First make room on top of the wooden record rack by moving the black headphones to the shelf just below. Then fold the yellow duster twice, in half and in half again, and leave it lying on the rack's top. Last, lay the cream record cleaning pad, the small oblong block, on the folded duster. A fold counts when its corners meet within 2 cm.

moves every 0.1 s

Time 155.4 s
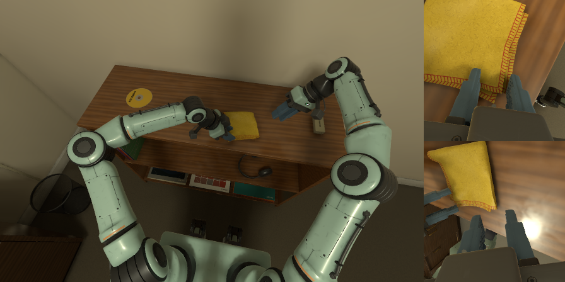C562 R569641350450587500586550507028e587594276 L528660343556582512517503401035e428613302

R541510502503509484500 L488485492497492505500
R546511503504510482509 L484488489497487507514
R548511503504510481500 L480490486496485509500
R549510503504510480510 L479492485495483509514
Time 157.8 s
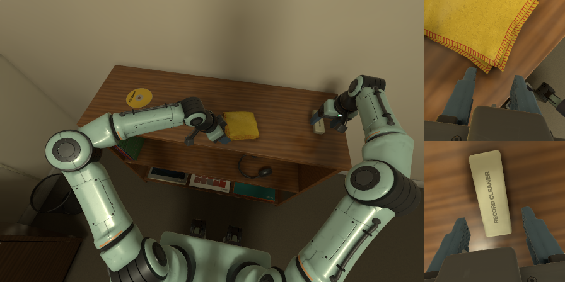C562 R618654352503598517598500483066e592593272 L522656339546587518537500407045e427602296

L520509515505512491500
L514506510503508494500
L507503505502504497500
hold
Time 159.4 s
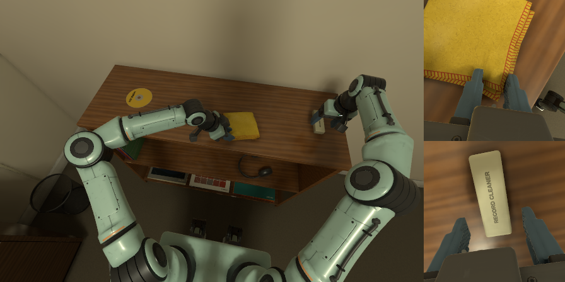C562 R618654352503598517598500483066e592593272 L527662343556582515523502403026e427612301

L500502497
L501502497500499500496
L501502496
L501502496500499501500
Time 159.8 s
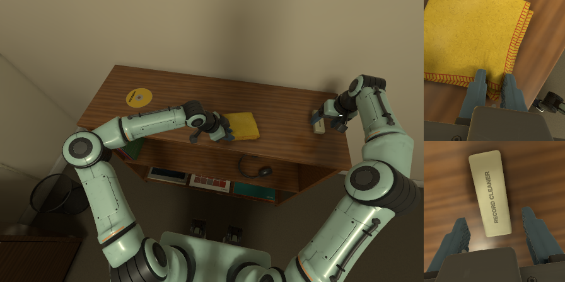C562 R618654352503598517598500483066e592593272 L527661342556581516524503403022e427611300

hold
hold
hold
R501501507500500500497 L499496499499500500505
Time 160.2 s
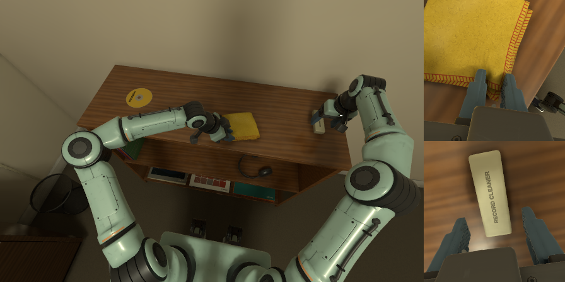C562 R618654352503598517598500483066e592593272 L527661342555582517525503403022e427610300

R503503513 L498490498499499500514
R503511518 L496483498499498501500
R503518517 L493480496499496502516
R502522512 L488483492497492505500
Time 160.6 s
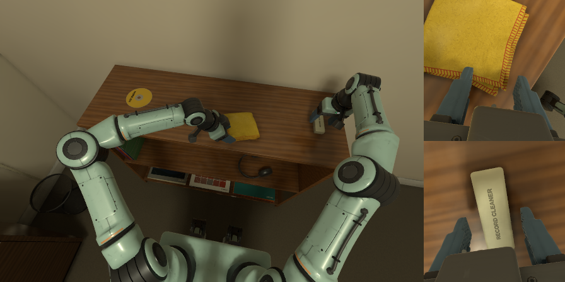C562 R619658358503599517598500483063e591600277 L526656341554583517528502404052e427607299

R501520506500500499493 L482487487495488508518
R501513502 L477490483494485511500e500470483
R500507500500500499493 L474491482493484512515e501469482
L474492482493484511500e502471482
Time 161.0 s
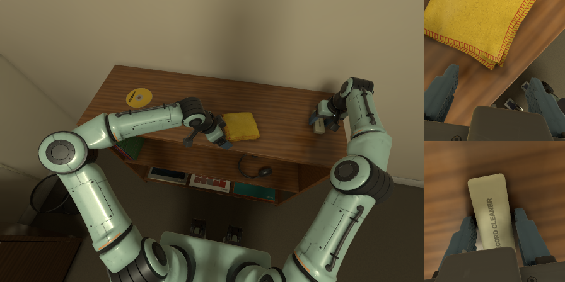C562 R619663359504598517598499483049e591602279 L518653335540589519543500410085e427598293

R500501500500500500493 L477493483494485510505e503473482
R500500500 L482495487495488508500
R500500500500500500493 L488496490497492506500
L493498495
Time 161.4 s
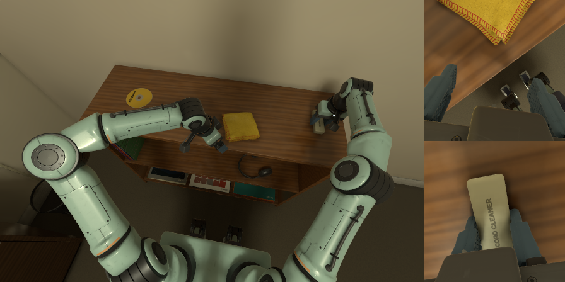C562 R619663359504598517598499483038e591602279 L512651331530594519555500417090e428590288

R500500501500500500493
R500500500
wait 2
R496494500
R491488500
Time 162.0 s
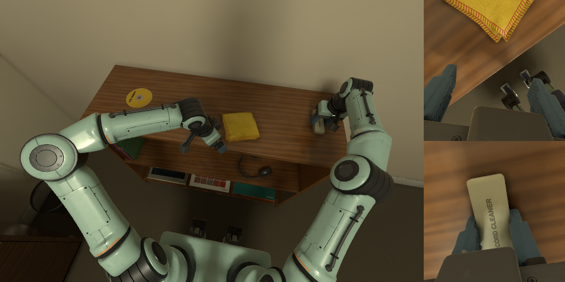C562 R619663359504599517598499483037e591602278 L512651331529594519556500417090e428589287

R481476499
R472467498
R460465498500498500500
R451469498500497501500
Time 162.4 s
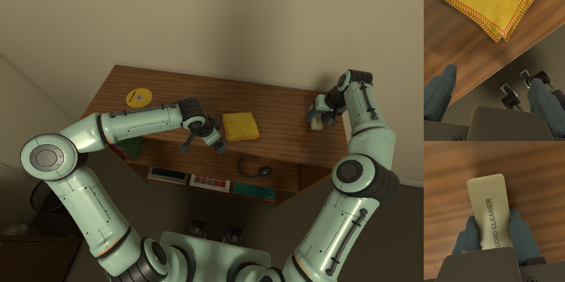C562 R611653358504598517599499483037e588596276 L512651331529594519555500417090e428589287

R441480497500494501500
R435488497500493501500
R430495497500491500500
R429498497500491500500
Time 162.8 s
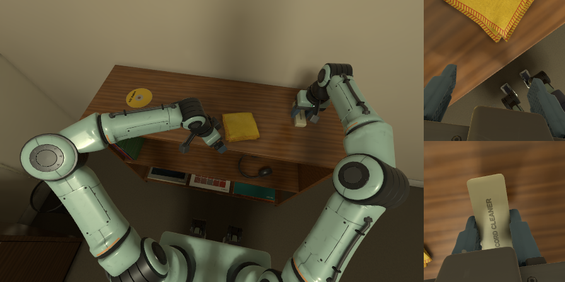C562 R590648358502598517600500490037e582587273 L512651331529594519555500417090e428589287

R429500497500491500500
R429500497500491501500
R429500497500491501500
R430500497500491501500
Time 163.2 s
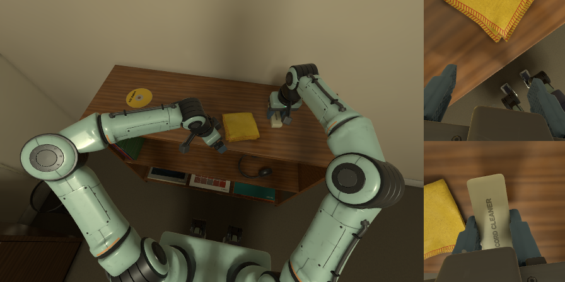C562 R566648356500598518600500501037e575582272 L512651331529594519555500417090e428589287

R437503497500491500500
R446508497500492500500
R459514498e490504508
R469519499
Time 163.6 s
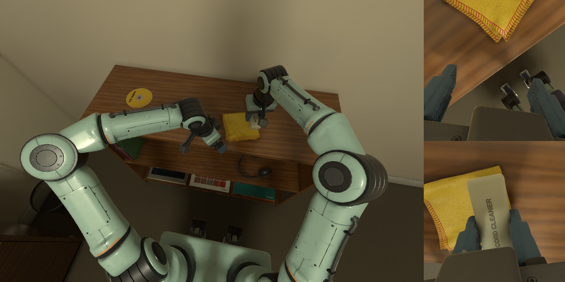C562 R547650355498598518599500510037e569582274 L512651331529594519555500417090e428589287

R478523499
R483526500
R487524500
R490520500
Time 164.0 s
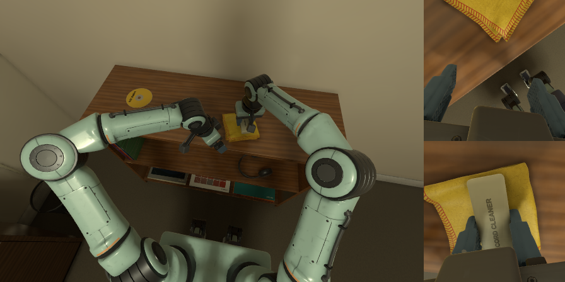C562 R540658355498598517599500510037e567584277 L512651331529594519555500417090e428589287

R494512500
R497505500500499500523
hold
hold
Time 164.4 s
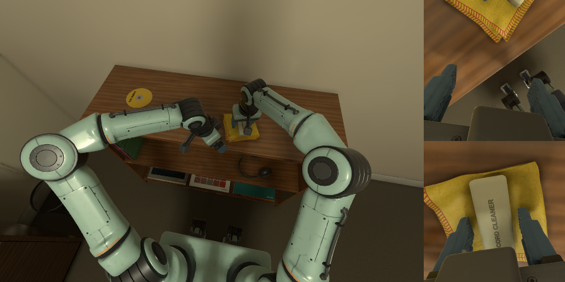C562 R538661355498598518599500511060e567585278 L512651331529594519555500417090e428589287

R500499499
hold
hold
R500500500
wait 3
R500495500 L498498499
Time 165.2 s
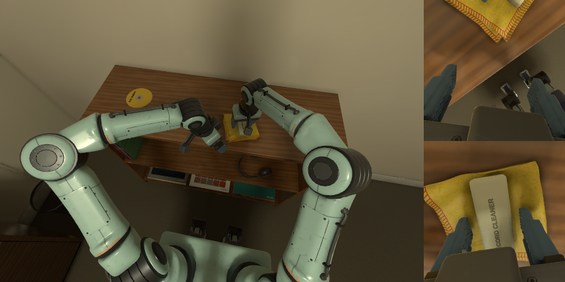C562 R538661355498598517599500511060e567585278 L512651331529594519555500417090e428589287

R500488500 L496497499
R500474498 L491493497
R501464495500500500505 L487490495
R503457484 L482485493
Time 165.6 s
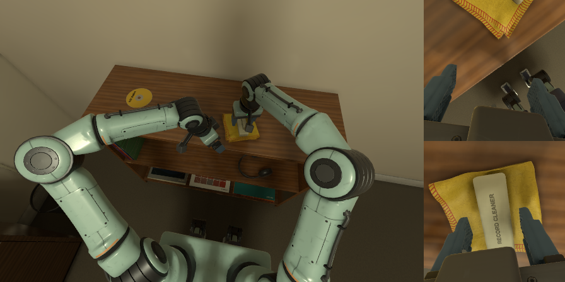C562 R539654355498598517599500511065e567583276 L510649330529594519556500417090e426588285

R505458470500501500508 L477483491
R508464456 L474481490
R509471448500500500505 L474480490
R510478448 L477482492e483502484
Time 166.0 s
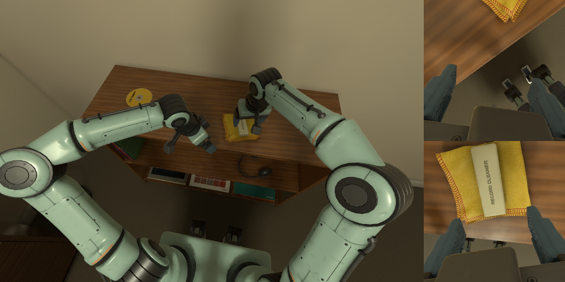C562 R541641343498598518599500511078e570573264 L501643327529594519556500417090e420586278

R509482453 L481485493e486504489
R507488464 L486490496
R504492476 L491494497
R502496487 L495497499
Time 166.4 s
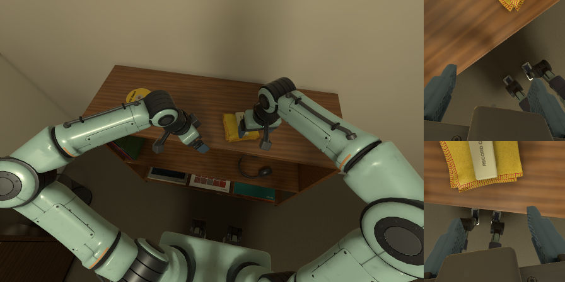C562 R543636329498598518599500511078e574567251 L496639325529594519556500417090e415587275

R501498495499500500503 L498499499
hold
R500500500500500500500
hold
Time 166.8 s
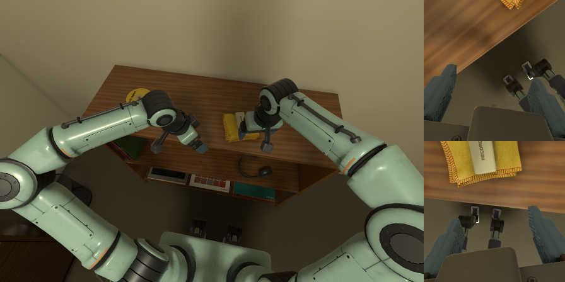C562 R543636328498598517599500511081e574567249 L496638325529594519555500417090e415588274

hold
hold
hold
hold
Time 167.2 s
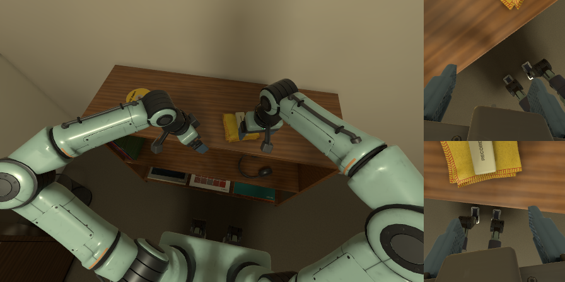C562 R543636328498598518599500511081e574567249 L496638325529594519555500417090e415588274

hold
hold
hold
hold
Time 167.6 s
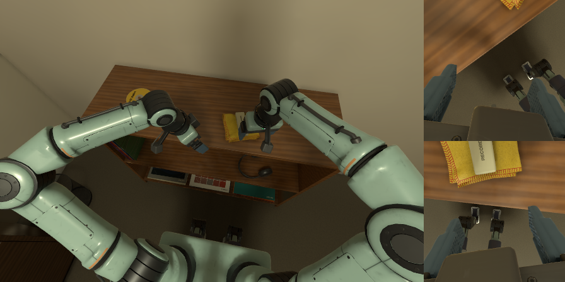C562 R543636328498598518599500511081e574567249 L496638325529594519555500417090e415588274

done
